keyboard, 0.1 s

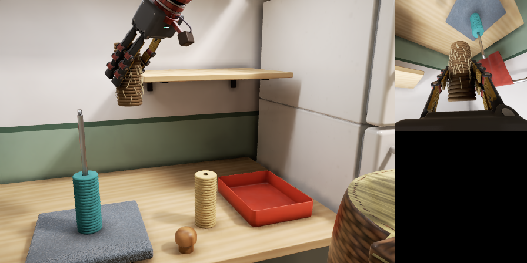R -163 48 759, -56 75 35, -53 0 -85, 55. Camera 445, 0 24 97, 100 0 0

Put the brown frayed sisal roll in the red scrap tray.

> d19 f12 w8 e2 x14
